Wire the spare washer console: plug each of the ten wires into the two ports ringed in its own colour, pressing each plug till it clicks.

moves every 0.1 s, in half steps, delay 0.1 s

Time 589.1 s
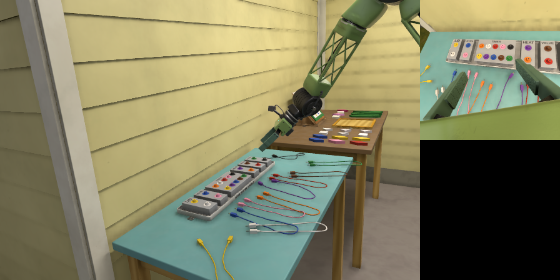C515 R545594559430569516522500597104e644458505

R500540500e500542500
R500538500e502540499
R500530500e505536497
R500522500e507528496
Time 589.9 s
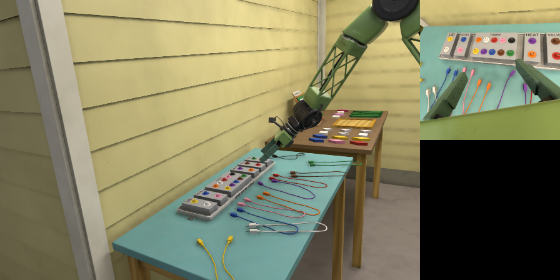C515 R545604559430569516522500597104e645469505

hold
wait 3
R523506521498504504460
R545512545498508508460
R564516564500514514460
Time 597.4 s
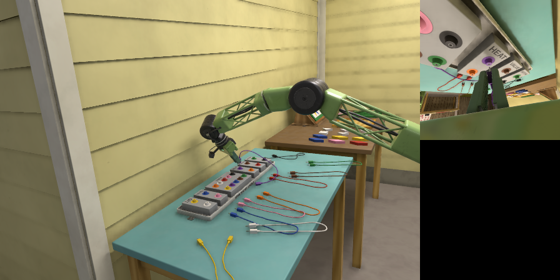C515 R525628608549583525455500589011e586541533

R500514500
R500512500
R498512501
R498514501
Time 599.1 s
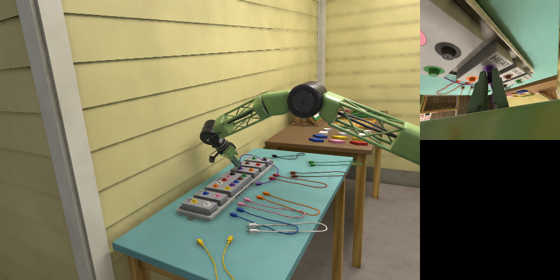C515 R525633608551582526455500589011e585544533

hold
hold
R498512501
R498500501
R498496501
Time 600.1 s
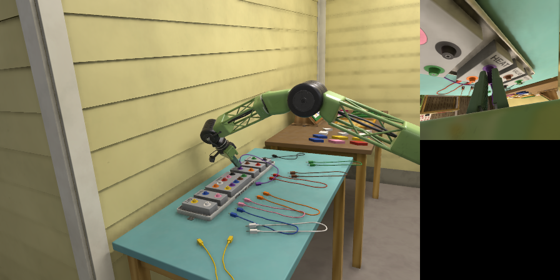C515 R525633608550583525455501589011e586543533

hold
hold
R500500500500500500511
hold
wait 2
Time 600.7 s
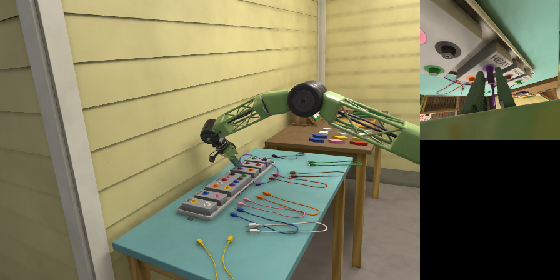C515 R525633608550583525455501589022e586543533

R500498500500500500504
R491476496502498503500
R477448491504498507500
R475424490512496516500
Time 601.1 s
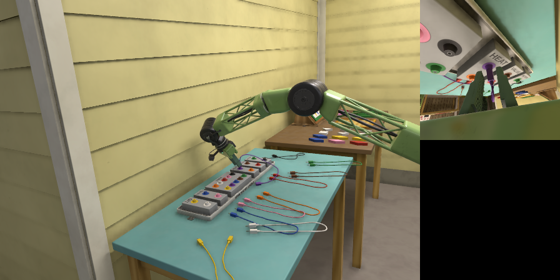C515 R523627607548584526454498589026e586540531

R480418494521494522500
R490422495524494527500
R496444493524492530500
R508462490521492529500
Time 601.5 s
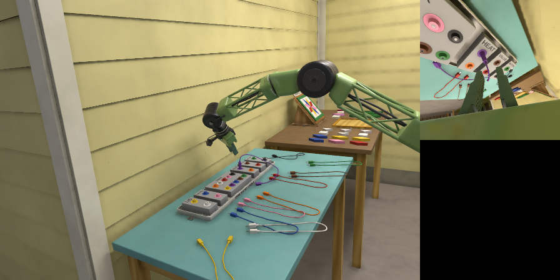C515 R520612606530585543453474584026e595519523

R517468482518492529500
R521484477514492526500
R526492474510492527500
R529498472505490530500
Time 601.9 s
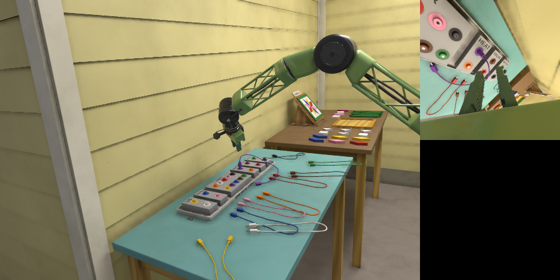C515 R524608601509584554455455577026e606501515

R533502470502490532500
R535504466498490534500
R537506465495490537500
R539504464490492540500
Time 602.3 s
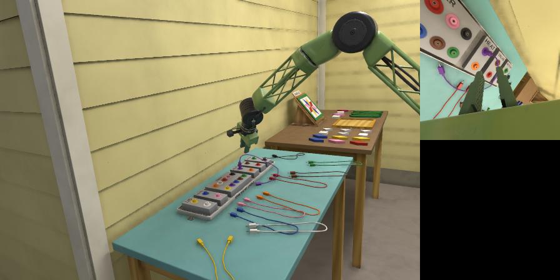C515 R532609594483583554463444574026e620486510

R536506463485492540500
R536508460480492539500
R537508462475492539500
R535514466470494538500
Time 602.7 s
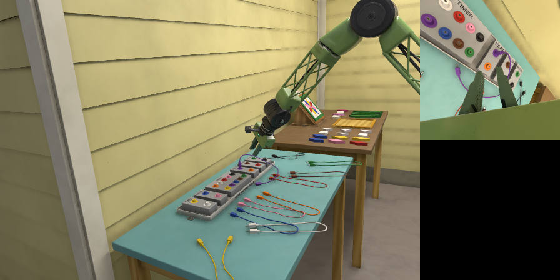C515 R540610585456580541475445580026e634478511

R534524464467494538500
R527536468462494534500
R523542476459496533500
R512548485455494531500
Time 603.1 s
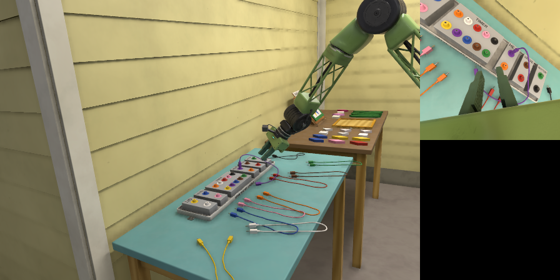C515 R546616578434573518485463592026e640478519

R505550492454494529500
R502550496455494526500
R499550498459494521500
R497550502471496514500
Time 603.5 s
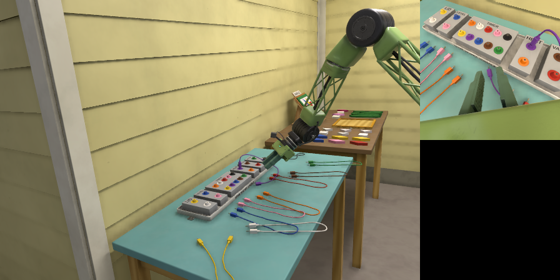C515 R547626576421560493486492599026e638489536

R498548504483498506500
R498530501
R499512503497500499500
R500502500
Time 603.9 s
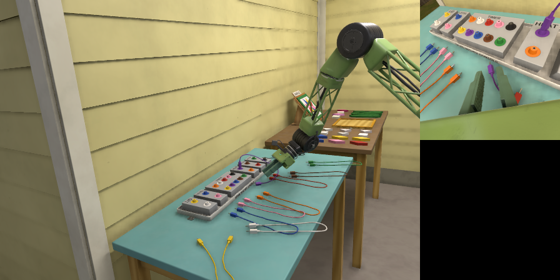C515 R547633576419557488485500599026e635496542

R501502502500500500500
hold
hold
hold
R480512494
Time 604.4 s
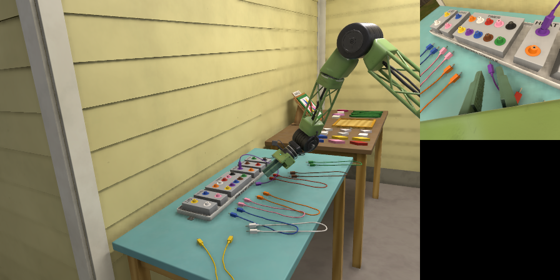C515 R547633576419557488485500599026e635496542

R464526488501500502500
R461538487
R469536492
R478532495
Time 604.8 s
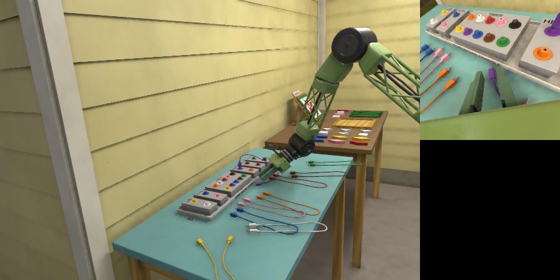C515 R540639574419557488485500599026e628502543

R488526496
R496512498
R497506499499500498500
R498502501499500498474
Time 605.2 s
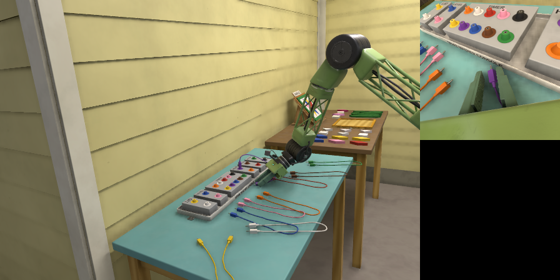C515 R538644574419557488485500599026e626504544

hold
R500500500
hold
hold
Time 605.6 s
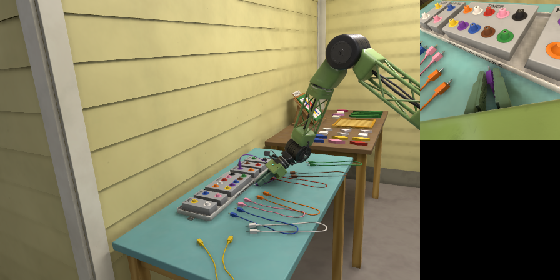C515 R538644574419557488485500599015e626504544

hold
hold
hold
R500500500500500500510
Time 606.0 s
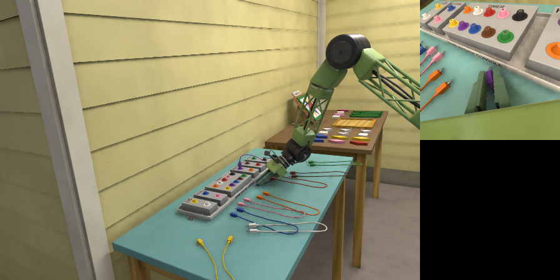C515 R538644574419557488485500599014e626504544

R500500500500500500505
hold
hold
R500500500510500501500
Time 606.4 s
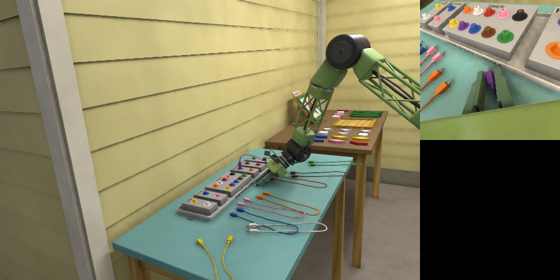C515 R538644574419557488485500599019e626504544

R498498501527500504500
R498494501535500506500
R500496500538500507500
R503496501531500504500
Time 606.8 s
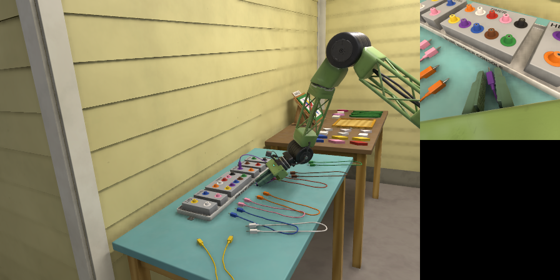C515 R538643574417555501485477596019e624502540

hold
R500500500
hold
R500500500500500500481
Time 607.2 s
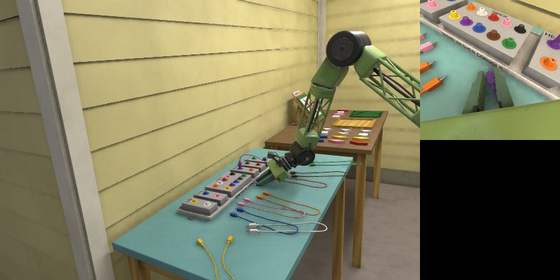C515 R538642574417555504485471594019e624502539

hold
hold
hold
hold
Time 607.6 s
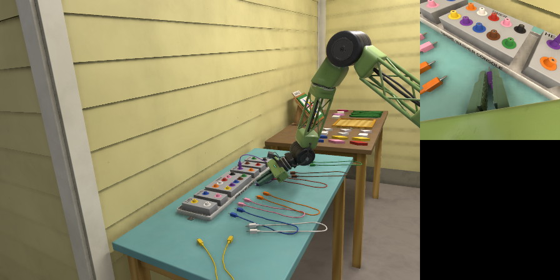C515 R538642574417555504485471594011e624502539

hold
hold
hold
R493470497500498504500
R489442493496494509500
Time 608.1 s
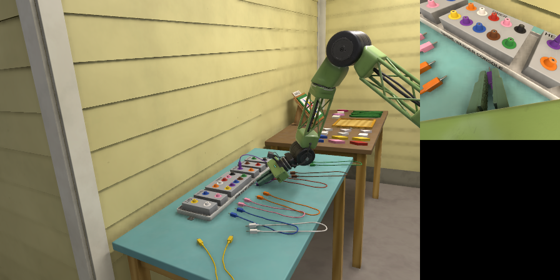C515 R538642574416555504485471594011e625500538

R489434490483486511500
R490446492470478509500
R493454493464472504500
R494458490466470498500
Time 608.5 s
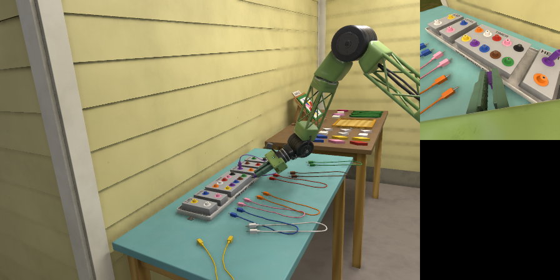C515 R535629572413548487476483596011e630498540

R491464489469468489500
R491464489472466482500
R487468487477466475500
R483474485484466467500
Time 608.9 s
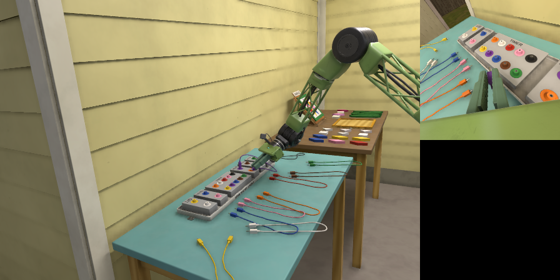C515 R533620569425550456453508588011e630500543

R479478482493468459500
R478482483499470453500
R477488482507474448500
R475496483514480444500
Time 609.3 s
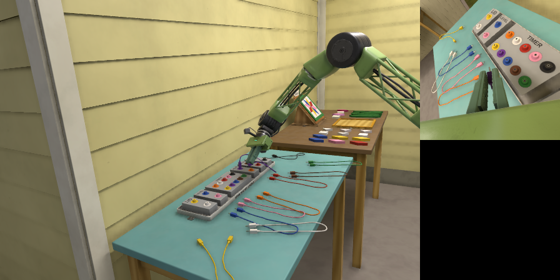C515 R529616566457566439440530574011e621505540

R473498484522486441500
R473500487531490440500
R474502486538496440500
R475502487545502443500
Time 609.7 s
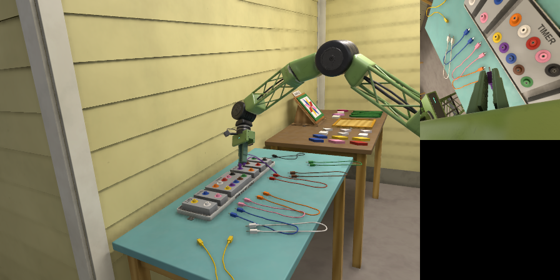C515 R523615563497587451449541576011e606511530

R475502490549506447500
R476504492553510450500
R474506493556512455500
R474510493560512460500
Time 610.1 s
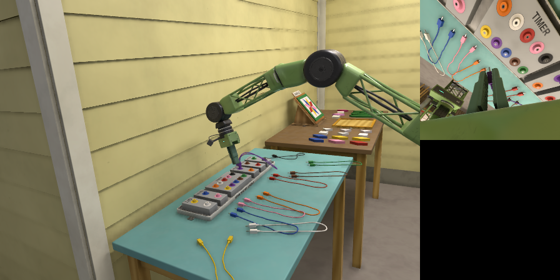C515 R517615561532593484469527591011e591520517

R475524490552510467500
R474546488539508475500
R484556494521504484500
R495554496506500491500
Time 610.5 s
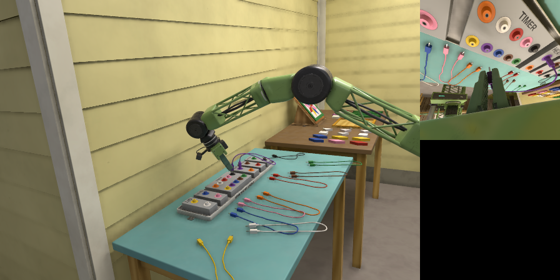C515 R512622559552585511479500598011e579532509

R502534499500500496500
hold
hold
hold
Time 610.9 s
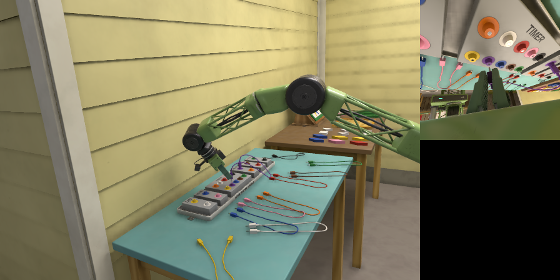C515 R512628559554583512479500598011e577535509

R500502500
hold
hold
hold
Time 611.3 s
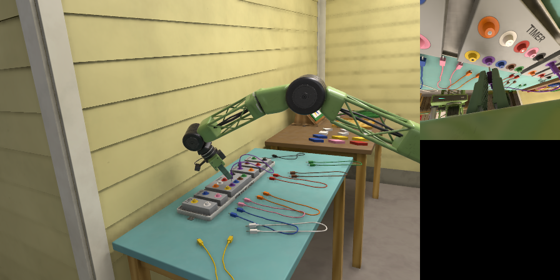C515 R512628559554583512479500598011e577535509

hold
hold
hold
hold
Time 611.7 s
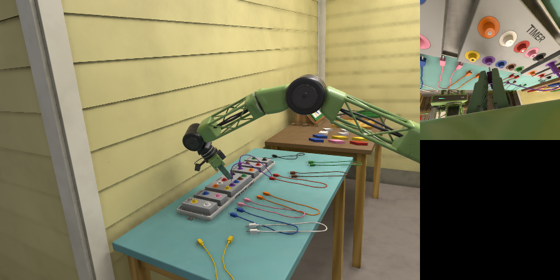C515 R512628559554583512479500598011e577535509

hold
hold
hold
R501506502
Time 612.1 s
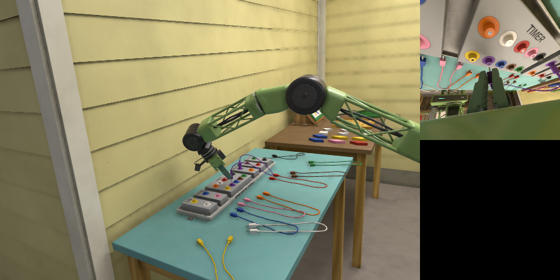C515 R512628559554583512479500598011e577535509

R501510502
R501514502
R500514500
R500514500
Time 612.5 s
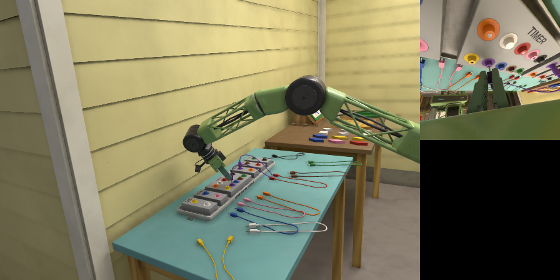C515 R512630559554583512479500598011e576536509

R499514498
hold
hold
hold
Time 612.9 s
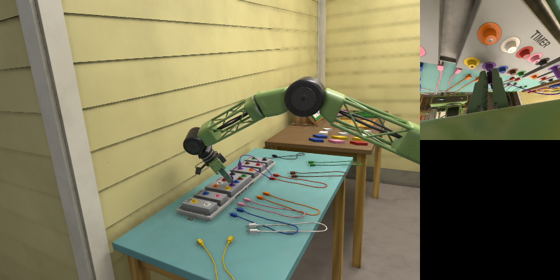C515 R512632559555583512479500598011e576537510

hold
R498510501
R498516501
R497520499
R497520499
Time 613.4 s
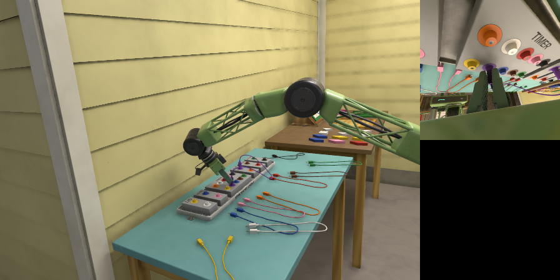C515 R512633559555583512479500598011e575538510

R499522498
R499526498
R499528498
hold
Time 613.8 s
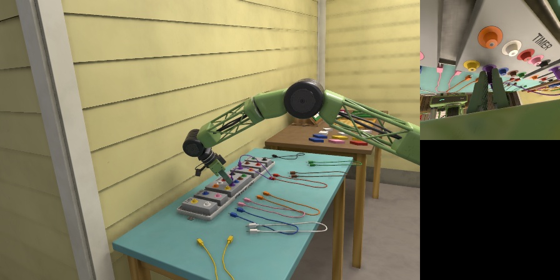C515 R512633559556582513479499598011e575539510

hold
R500512500
R500500500
R499496498
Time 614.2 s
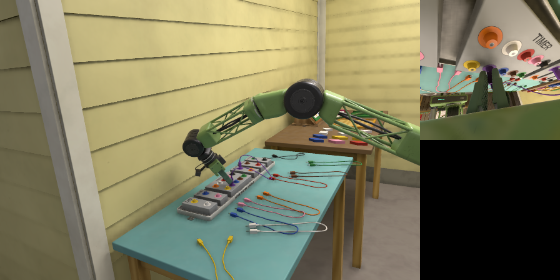C515 R512633559555583512479500598011e576538510

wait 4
R500500500
hold
hold
hold
R500500500500500500511
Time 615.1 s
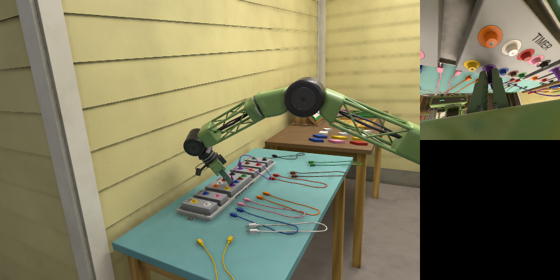C515 R512633559554583512479500598011e576537510

hold
hold
hold
R494490499501500502500
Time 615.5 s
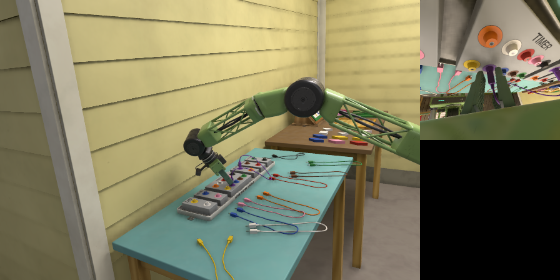C515 R512633559554583512479500598022e576537510

R483462496502498506500
R475436494502498515500
R475418494502500525500
R482416495498502534500
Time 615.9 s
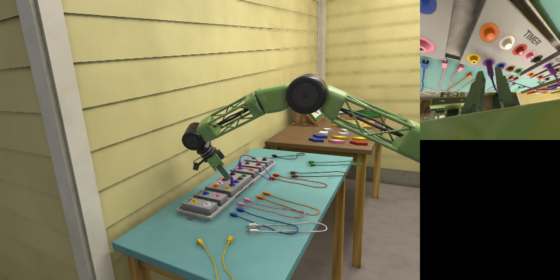C515 R508624559547587514478497598022e580529507

R497426495493504545500
R511444495491506546500
R529464493491508541500
R540484491491512534500
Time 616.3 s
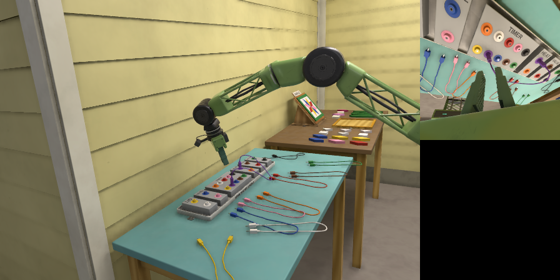C515 R508609558519598509483495598022e597505506

R548492493492514531500
R548500493492516531500
R551500494494518532500
R551502494496520531500
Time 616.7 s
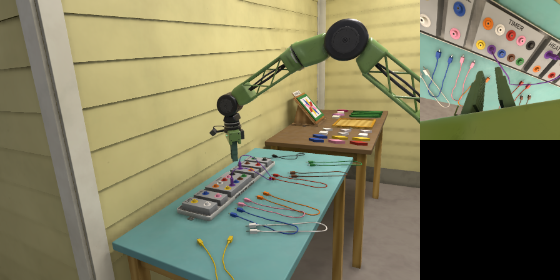C515 R519608556495600502496497600022e614489506

R552504493498522530500
R552504496498524527500
R547502496501522523500
R541502498500518519500
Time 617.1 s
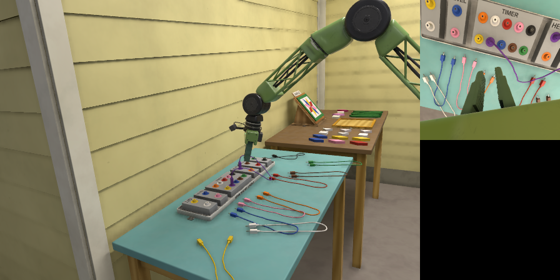C515 R530609555474596504513499599022e628478503

R536502496500514512500
R529504498502510506500
R515502498
hold
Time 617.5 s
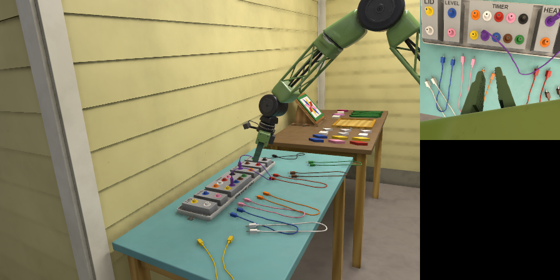C515 R537609554466594508523500597022e633474502

hold
hold
B500498500
B500490500
